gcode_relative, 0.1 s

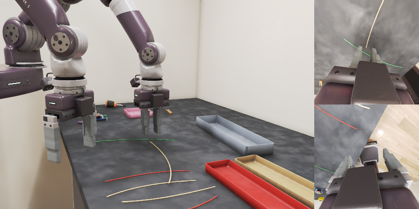R 477 -34 72, 0 0 -100, 0 -100 0, 94. L 511 252 43, -1 0 -100, -58 -82 0, 28. Camera 907 -466 296, -46 87 -21, 88 47 1

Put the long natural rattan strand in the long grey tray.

G4 P0
